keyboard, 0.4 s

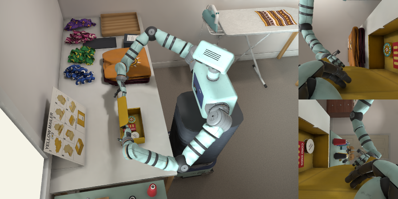R -152 1189 863, -47 70 -53, 54 -25 -80, 59, tips 12 4 105, 18 74 106, 4 75 106. L -114 1187 619, -60 70 37, -29 25 -93, 58, tips 12 -4 104, 18 -74 105, 3 -75 105. Base. Camera 1368, 3 81 59, 100 -4 0

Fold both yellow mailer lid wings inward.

R> d8 f1 s3 k1 e16 x21 thumb 1 14 0 index 0 -9 0 middle 0 -6 -1 L> d8 f1 w5 q16 x1 middle 0 1 0
